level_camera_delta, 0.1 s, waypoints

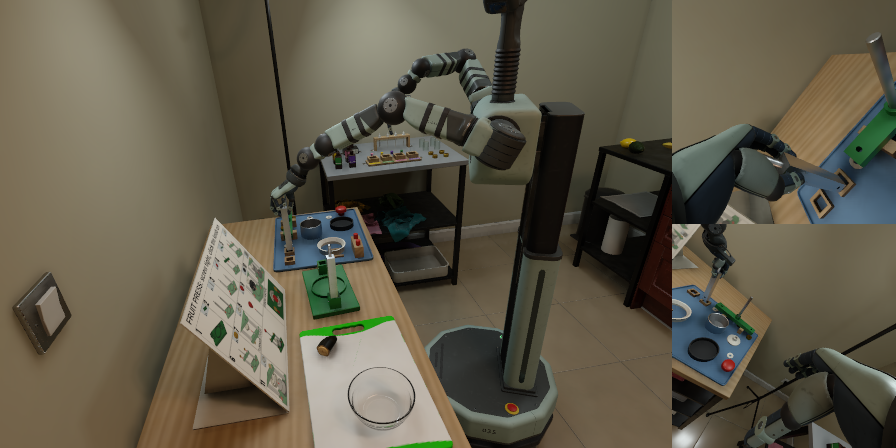R 139 372 1509, -8 99 -8, -99 -8 10, 81, tips 13 -10 103, 18 89 104, 3 90 105, -11 90 102. L -210 524 1153, -1 100 0, 99 1 11, 15, tips 13 -24 104, 20 -51 105, 6 -51 105, -8 -35 47. Base. Camera 1529, -3 45 89, 100 7 0

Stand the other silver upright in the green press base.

R500500499500500500500 L515471482499500499486t502479492i499511496m499511495r500500500 B500500500
